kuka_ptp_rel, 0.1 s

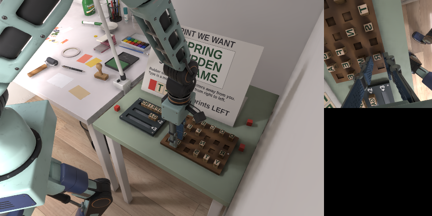R joints 2 42 17 115 -26 27 -100, 458 92 50, 0 -1 -100, -71 -70 0, 28. Torso joints 355. Base. Camera 316 -364 673, 14 69 -71, 98 -21 -1

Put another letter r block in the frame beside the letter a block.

PTP_REL {A1 -0.12, A2 0.37, A3 -0.18, A4 -0.08, A5 -0.17, A6 -0.29, A7 0.13}
